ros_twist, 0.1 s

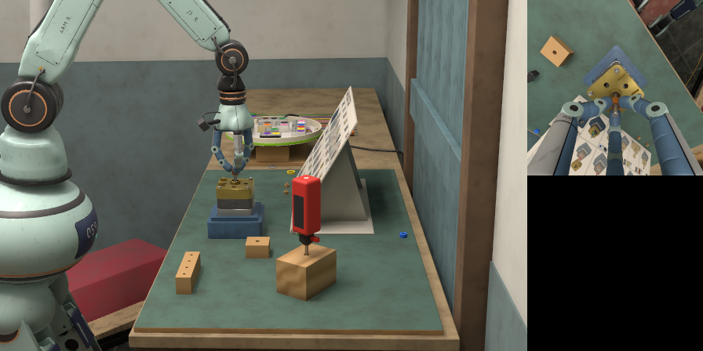R 422 61 167, 0 0 -100, -29 96 0, 10, tips 0 -13 146, 12 7 146, -11 6 146. Base. Camera 614 -1718 693, -7 95 -29, 100 6 -2

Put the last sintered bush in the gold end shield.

twist: {linear: {x: -0.002, y: 0.000, z: -0.044}, angular: {x: 0.00, y: 0.00, z: 0.00}}
gripper: {position: 0.000}
thumb: {thumb_x: 0.000, thumb_y: 0.000, thumb_z: 0.000}
index: {index_x: 0.000, index_y: 0.000, index_z: 0.000}
middle: {middle_x: 0.000, middle_y: 0.000, middle_z: 0.000}
cmd_vel: {linear: {x: 0.000, y: 0.000}, angular: {z: 0.00}}
